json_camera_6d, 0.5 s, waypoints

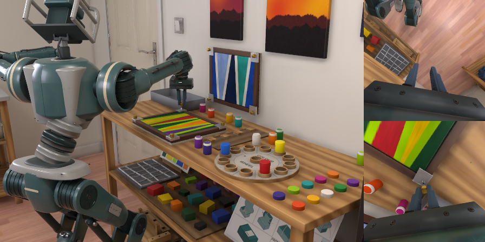R 0 -91 1935, 3 96 29, -98 -4 21, 15. L -552 -125 1888, 2 96 29, -90 -11 42, 30. Base. Camera 541, -3 -96 -29
{"right": {"position": [0.000, -0.091, 1.935], "rotation": [-0.208, 0.286, -0.936, -0.978, -0.036, 0.206], "gripper": 0.015}, "left": {"position": [-0.552, -0.125, 1.888], "rotation": [-0.434, 0.270, -0.859, -0.900, -0.106, 0.422], "gripper": 0.030}, "base": [0.000, 0.000, 0.000]}

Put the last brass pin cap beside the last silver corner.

{"right": {"position": [-0.002, -0.086, 1.927], "rotation": [-0.208, 0.285, -0.936, -0.978, -0.036, 0.207], "gripper": 0.000}, "left": {"position": [-0.552, -0.125, 1.888], "rotation": [-0.434, 0.270, -0.859, -0.900, -0.105, 0.422], "gripper": 0.030}, "base": [0.000, 0.000, 0.000]}
